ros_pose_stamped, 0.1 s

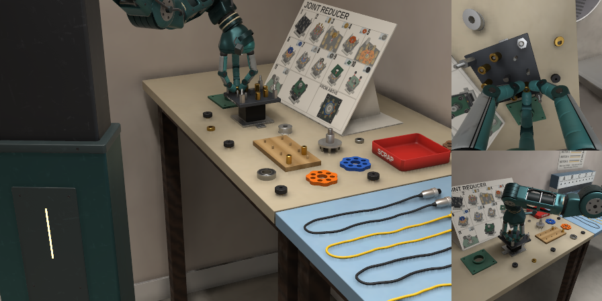R 534 -275 943, 0 0 -100, 35 94 0, 9, tips 0 -13 152, 11 7 153, -11 6 153. Base. Camera -1222 -441 1477, 92 11 -38, 10 -99 -3
pose: {position: {x: 0.5343, y: -0.2751, z: 0.9429}, orientation: {x: -0.180, y: -0.984, z: 0.002, w: 0.002}}
gripper: {position: 0.0091}
thumb: {thumb_x: 0.0000, thumb_y: -0.0128, thumb_z: 0.1521}
index: {index_x: 0.0113, index_y: 0.0065, index_z: 0.1527}
middle: {middle_x: -0.0111, middle_y: 0.0064, middle_z: 0.1530}
base: {forward: 0.0000, left: 0.0000, turn_left: 0.000}

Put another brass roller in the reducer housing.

pose: {position: {x: 0.5344, y: -0.2750, z: 0.9422}, orientation: {x: -0.180, y: -0.984, z: 0.002, w: 0.002}}
gripper: {position: 0.0000}
thumb: {thumb_x: 0.0000, thumb_y: -0.0123, thumb_z: 0.1521}
index: {index_x: 0.0098, index_y: 0.0055, index_z: 0.1522}
middle: {middle_x: -0.0096, middle_y: 0.0054, middle_z: 0.1525}
base: {forward: 0.0003, left: 0.0000, turn_left: 0.000}
